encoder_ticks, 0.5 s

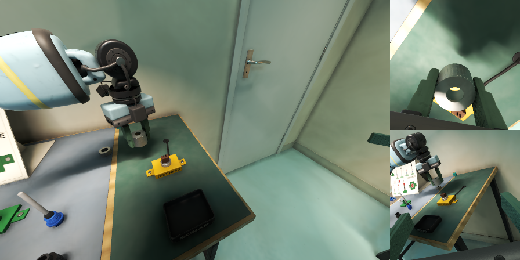R joints 40 46 50 132 -61 74 -10, 401 -335 187, 57 82 -7, 80 -57 -19, 110. L joints 149 29 -94 85 -73 98 106, 581 147 93, 0 1 -100, 75 -66 -1, 40. Torso joints 199. Base. Camera 267 -4 330, 83 -4 -56, -5 -100 0
2500,2570,2613,3552,1358,2886,1937,110,3747,2372,979,3018,1215,3157,3251,40,199,0,0,2048

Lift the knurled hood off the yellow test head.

2499,2569,2613,3552,1358,2886,1937,110,3672,2414,955,3057,1149,3096,2963,30,199,0,0,2048
